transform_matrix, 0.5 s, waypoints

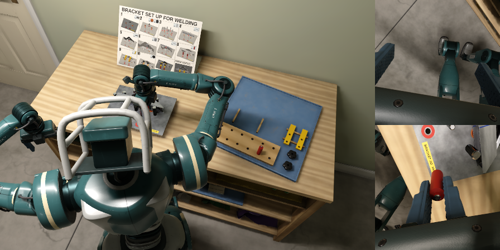R 398 -138 162, -1 0 -100, 81 -59 -1, 17. L 347 269 156, 0 0 -100, 0 -100 0, 110. Base. Camera -363 -70 1200, 52 -17 -84, -29 -96 1
right matrix: 0.592 0.806 -0.009 0.398 0.806 -0.592 0.001 -0.138 -0.004 -0.008 -1.000 0.162; gripper: 0.017
left matrix: 1.000 0.000 0.000 0.347 0.000 -1.000 0.001 0.269 0.000 -0.001 -1.000 0.156; gripper: 0.110
base: 0.000 0.000 0.000

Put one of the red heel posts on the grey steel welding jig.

right matrix: 0.554 0.832 -0.003 0.464 0.832 -0.554 0.003 -0.030 0.000 -0.004 -1.000 0.136; gripper: 0.000
left matrix: 1.000 0.000 0.000 0.347 0.000 -1.000 0.000 0.270 0.000 0.000 -1.000 0.156
